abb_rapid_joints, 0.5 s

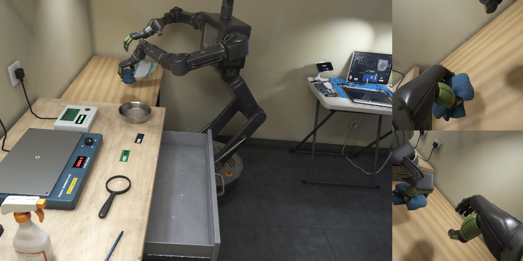R joints 62 78 -68 131 32 -54 64, 484 -275 227, 37 4 -93, 92 9 37, 50, tips 15 14 124, 21 79 125, 4 79 126, -12 80 122, -28 82 109. L joints 74 1 -85 75 40 -67 60, 548 -129 125, 3 -2 -100, -94 35 -4, 16, tips 15 -26 125, 21 -57 126, 4 -57 125, -13 -52 122, -27 -53 109. Torso joints 411. Base. Camera 829 1505 876, -35 -75 -56, -93 36 10
T_ROB_R: MoveAbsJ [62.2,77.6,-68.3,131.0,31.5,-53.6,64.5], vmax, fine, tool0;
T_ROB_R: g_MoveTo 50.1;
T_ROB_R: Set_thumb [14.9,14.1,124.4];
T_ROB_R: Set_index [21.2,79.0,125.1];
T_ROB_R: Set_middle [4.2,79.4,125.6];
T_ROB_R: Set_ring [-12.2,79.7,121.7];
T_ROB_R: Set_little [-27.8,82.1,109.3];
T_ROB_L: MoveAbsJ [73.9,0.6,-85.3,74.7,40.2,-67.4,59.7], vmax, fine, tool0;
T_ROB_L: g_MoveTo 16.1;
T_ROB_L: Set_thumb [15.1,-25.8,124.9];
T_ROB_L: Set_index [21.2,-57.2,125.7];
T_ROB_L: Set_middle [3.7,-56.6,125.3];
T_ROB_L: Set_ring [-12.8,-52.0,121.8];
T_ROB_L: Set_little [-27.4,-53.0,109.4];
Set_torso [411.2];
Set_base [0.0,0.0,0.0];

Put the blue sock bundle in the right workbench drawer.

T_ROB_R: MoveAbsJ [62.1,77.7,-68.3,131.0,31.5,-53.5,64.5], vmax, fine, tool0;
T_ROB_R: Set_thumb [15.0,14.0,124.4];
T_ROB_R: Set_index [21.2,79.1,125.1];
T_ROB_R: Set_middle [4.3,79.4,125.6];
T_ROB_R: Set_ring [-12.2,79.8,121.7];
T_ROB_R: Set_little [-27.8,82.2,109.3];
T_ROB_L: MoveAbsJ [79.0,6.2,-83.2,80.7,46.3,-70.5,57.5], vmax, fine, tool0;
T_ROB_L: g_MoveTo 1.2;
T_ROB_L: Set_thumb [15.2,-31.1,123.9];
T_ROB_L: Set_index [21.1,-53.3,124.6];
T_ROB_L: Set_middle [3.8,-54.5,125.0];
T_ROB_L: Set_ring [-12.6,-49.7,121.5];
T_ROB_L: Set_little [-27.4,-51.8,109.4];
